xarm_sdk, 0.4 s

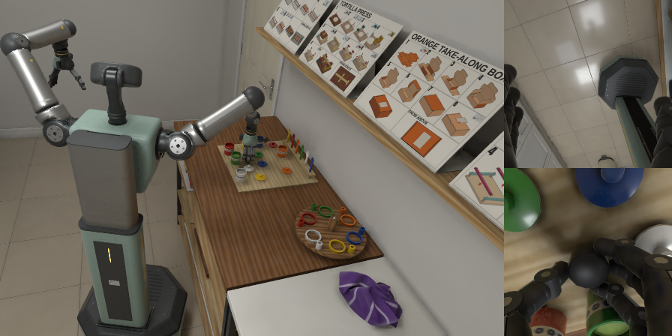R 481 -511 43, -1 0 -100, -100 -9 1, 34, tips 0 -26 144, 23 15 147, 0 26 146, -23 8 146. L 490 413 319, 0 0 -100, 0 -100 0, 126, tips 0 76 145, 23 -74 147, 0 -74 147, -23 -74 147. Base. Camera -1114 -498 1104, 81 -2 -58, 6 -99 12
right.set_servo_cartesian([480.9, -510.6, 42.8, 179.3, 0.0, -84.7])
right.set_gripper_position(231)
right.move_thumb(0.0, -25.7, 144.5)
right.move_index(23.0, 14.6, 146.6)
right.move_middle(0.0, 26.3, 146.2)
right.move_ring(-23.0, 7.6, 146.4)
left.set_servo_cartesian([489.8, 413.3, 319.0, 180.0, 0.1, 0.0])
left.set_gripper_position(850)
left.move_thumb(0.0, 75.7, 144.9)
left.move_index(23.0, -74.1, 146.5)
left.move_middle(0.0, -74.1, 146.5)
left.move_ring(-23.0, -74.1, 146.5)
base.move(0.0, 0.0, 0.0)

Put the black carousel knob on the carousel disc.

right.set_servo_cartesian([467.3, -522.6, 76.8, 179.2, 0.1, -83.7])
right.set_gripper_position(132)
right.move_thumb(0.0, -15.6, 141.8)
right.move_index(23.0, 8.6, 144.6)
right.move_middle(0.0, 21.4, 145.2)
right.move_ring(-23.0, 2.2, 144.4)
left.set_servo_cartesian([490.1, 413.1, 319.0, 179.9, 0.1, 0.0])
base.move(-0.1, -0.1, 0.0)
